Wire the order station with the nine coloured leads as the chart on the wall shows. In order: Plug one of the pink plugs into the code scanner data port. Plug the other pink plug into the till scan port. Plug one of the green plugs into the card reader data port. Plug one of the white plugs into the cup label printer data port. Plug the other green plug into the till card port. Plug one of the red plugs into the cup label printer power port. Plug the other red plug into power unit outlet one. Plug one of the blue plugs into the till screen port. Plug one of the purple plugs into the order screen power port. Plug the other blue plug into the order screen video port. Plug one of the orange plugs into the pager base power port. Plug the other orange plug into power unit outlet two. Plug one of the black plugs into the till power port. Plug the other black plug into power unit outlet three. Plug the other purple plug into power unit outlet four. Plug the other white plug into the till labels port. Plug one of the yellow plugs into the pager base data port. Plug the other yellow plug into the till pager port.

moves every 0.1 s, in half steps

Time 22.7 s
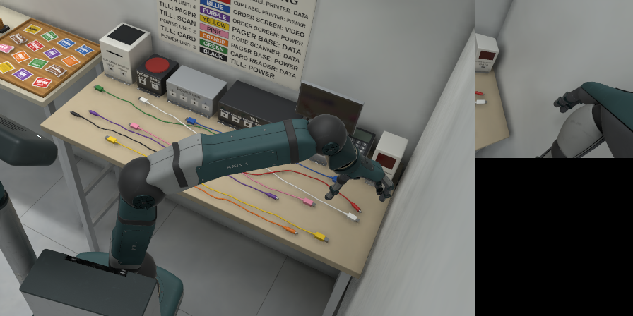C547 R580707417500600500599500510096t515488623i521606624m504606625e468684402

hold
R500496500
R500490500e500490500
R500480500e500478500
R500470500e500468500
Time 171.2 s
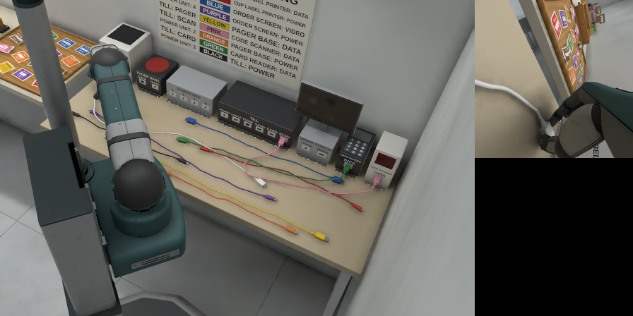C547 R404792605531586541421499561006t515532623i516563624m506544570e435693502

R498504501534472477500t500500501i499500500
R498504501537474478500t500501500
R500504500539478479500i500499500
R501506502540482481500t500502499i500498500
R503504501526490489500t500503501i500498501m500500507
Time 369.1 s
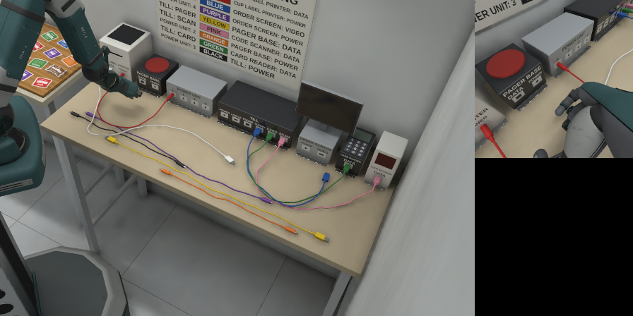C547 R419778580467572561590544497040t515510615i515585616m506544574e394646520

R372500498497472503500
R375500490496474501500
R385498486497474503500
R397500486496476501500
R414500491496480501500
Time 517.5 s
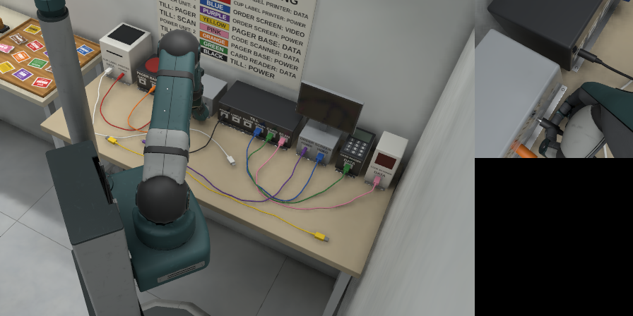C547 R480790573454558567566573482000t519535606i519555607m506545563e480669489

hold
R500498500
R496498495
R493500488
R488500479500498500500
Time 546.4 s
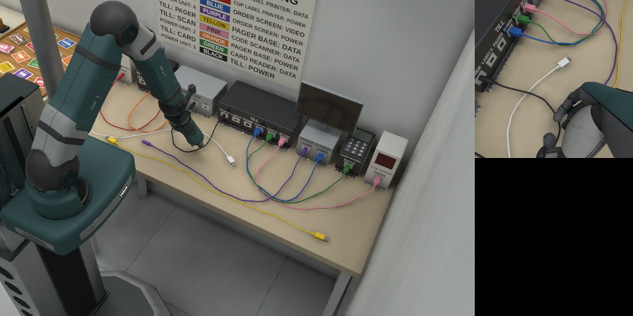C547 R480779531474573564569560459012t517528606i517566608m506543574e447645476

R463508498498442477500
R461510499497442475500
R460512502497442474500
R460512502497442474500
R462512501497444474500
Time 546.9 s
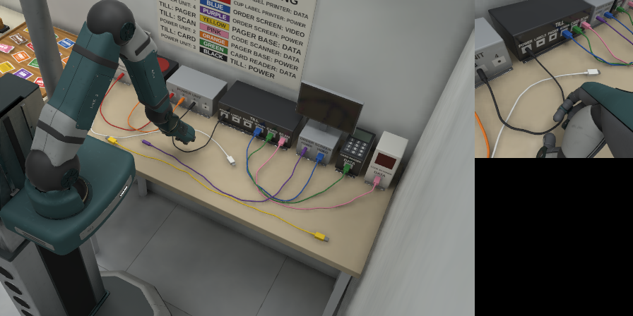C547 R470782530463582543592540503012t517528606i517566608m506543574e445646478

R461512499496444472500
R460510500496444472500
R460510502495444470500
R461512504495444470500
R461512504497446469500
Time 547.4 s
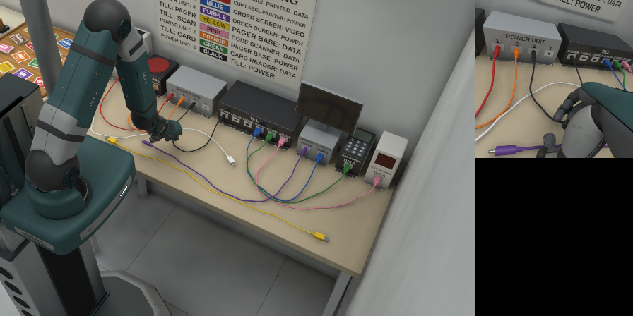C547 R460786529471593521585515550012t517528606i517566608m506543574e443647482

R462512501497446469500
R465516502495450470500
R471520502497456474500
R482514502498474484500
R492504501500490494500
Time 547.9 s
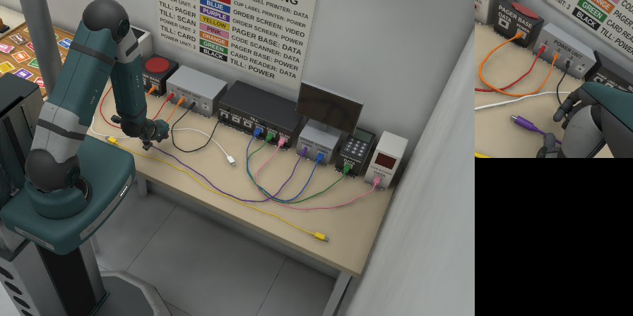C547 R455790529486598511564501577012t517528606i517566608m506543574e440651488

hold
hold
R486504509501498502500
R475508518501494502500
R471516521500492500500
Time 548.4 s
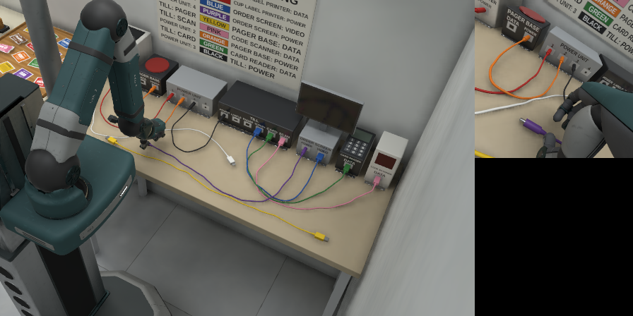C547 R451791531486598511561500579012t517528606i517566608m506543574e439652489

R473524518500492500500
R483526511
R491524505
R496520501
R500516500500500500500
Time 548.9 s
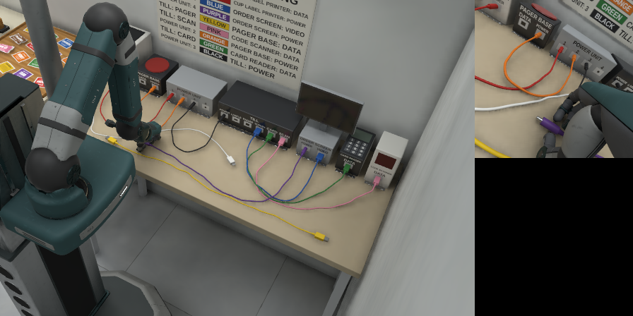C547 R448797534485598510559500581012t517528606i517566608m506543574e438658495

R500510500
hold
hold
Rt500504501i500495501
hold
hold
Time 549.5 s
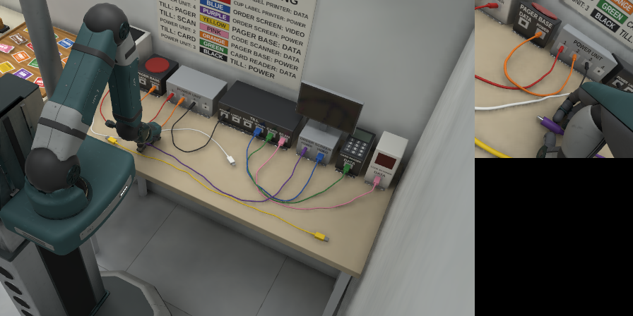C547 R448797534486598510559500581009t517529606i518563608m506543574e438658495

Rt500503500i501495500
Ri501495500
Rt500499500i501495500
Rt500497501i500496501
Ri500496501
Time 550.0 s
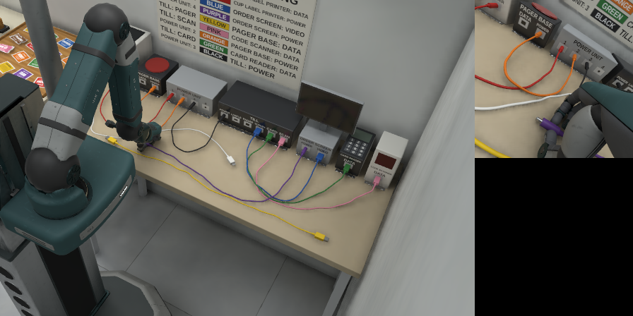C547 R448797534486598510559500581004t518531606i519556607m506543574e439658495

Rt501507498i501495497m500500499
Rt501515494i502489493m500500497
Rt502521489i503485488
Rt502518491i503485490m500500497
Rt503519490i502483489m500500497
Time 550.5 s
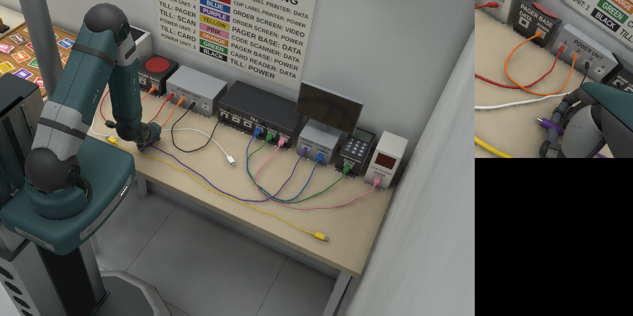C547 R448797534486598510558500581000t518535605i520554606m507543571e439658495

Rm500500497
Rm500500497
hold
Rt502518490m500500497
R500500500
R500496500
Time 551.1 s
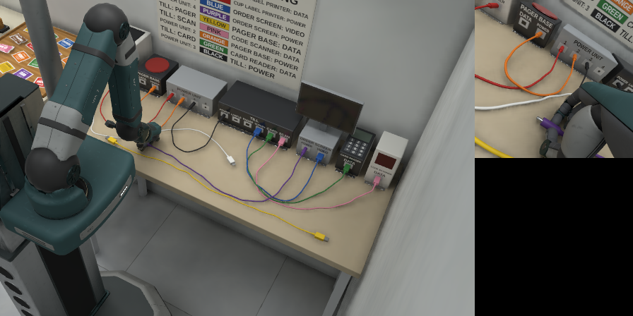C547 R448797534486598510558500581000t518535605i519555607m507544566e438658495

R502490499m500500497
R501482497t502515492i503485491
R499476498t501511494i502489493m500500497
R500472500t501507496i501492495m500501498
R500476500
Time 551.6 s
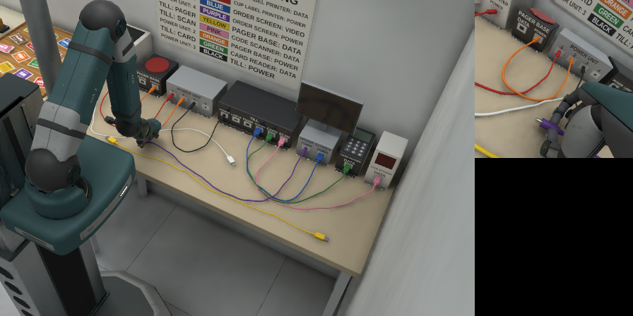C547 R448792533486598510559500581000t517535606i520555608m507544563e437654492

Ri501491495m500502500
hold
hold
hold
hold
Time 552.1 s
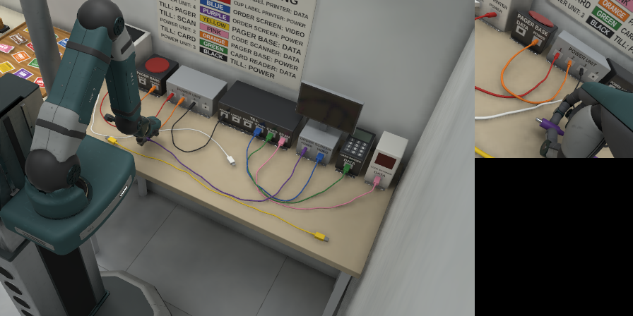C547 R448791533486598510559500581001t517535606i520555608m507546563e437652491

R508488504499512509500
R518478508498526518500
R529480511496534523500
R536486512494540525500
R541492515494542525500
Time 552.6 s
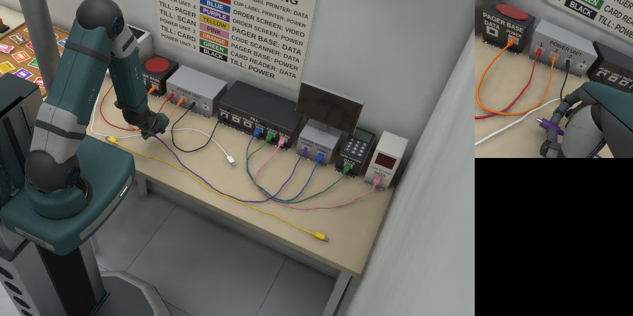C547 R453787536472595513575513565001t517535606i520555608m507546563e438649487

R541494515494544525500
R541494515494544525500
R541494515494544524500t502509496i501490494
R543494514495544521500
R543496514495544521500
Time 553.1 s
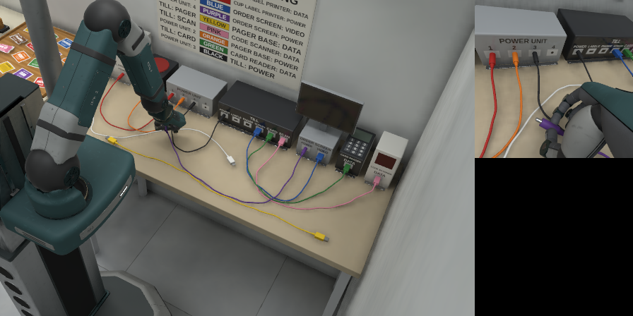C547 R462785540459589521588533533001t518535606i520555608m507546563e442650485

R543496514493544522500t502511494i501488493
R543494514492544520500t502513492i501487491
R544494516494546519500t502515491i502485490
R544494516493546517500t503517490i503484489
R544498522492546518500t503518489i503482487
